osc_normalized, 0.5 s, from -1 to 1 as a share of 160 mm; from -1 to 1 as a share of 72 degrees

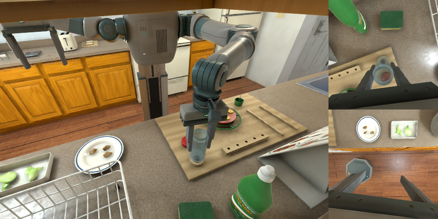R 353 -489 316, 0 0 -100, 0 -100 0, 128. L 737 33 103, 0 0 -100, -5 -100 0, 55. Base. Camera 1059 -147 519, -79 16 -59, 22 98 -3

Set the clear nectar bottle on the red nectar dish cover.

[0.000, 0.000, 0.000, 0.000, 0.000, 0.000, -1.00, -0.102, 0.102, 0.246, 0.000, 0.000, 0.000, 0.30, 0.000, 0.000, 0.000]
